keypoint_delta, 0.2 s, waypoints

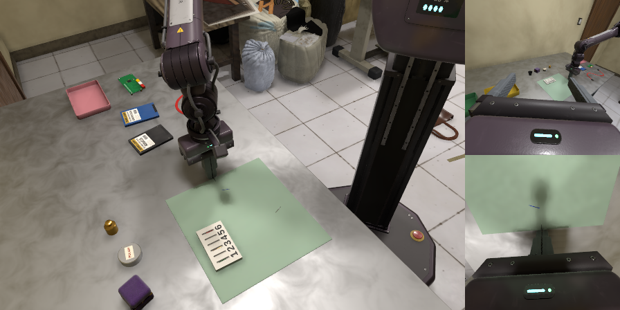R -83 610 556, 0 100 0, -87 0 -50, 1. L 321 301 226, -97 18 14, 13 -2 99, 110. Camera 624, -4 71 71, 100 5 0

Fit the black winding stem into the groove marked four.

R502489497504501502496501497 L500500500500500500500500500
